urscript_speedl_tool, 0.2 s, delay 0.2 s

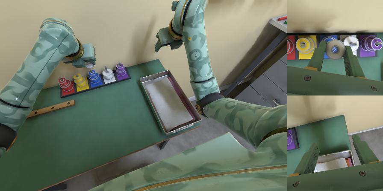R 92 354 478, -17 87 47, 94 0 34, 65. L -237 380 411, -6 87 49, 99 0 13, 34. Base. Head -20 57. Camera 524, 0 84 54, 100 0 0

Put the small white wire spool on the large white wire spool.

speedl(in_tool([0.000, 0.000, 0.000, 0.00, 0.00, 0.00]), a=5) # right
rq_move(105) # right
speedl(in_tool([0.033, 0.076, 0.022, -0.04, 0.01, 0.07]), a=5) # left
rq_move(199) # left
set_base([0.000, 0.000, 0.00])
set_head([0.00, 0.00])
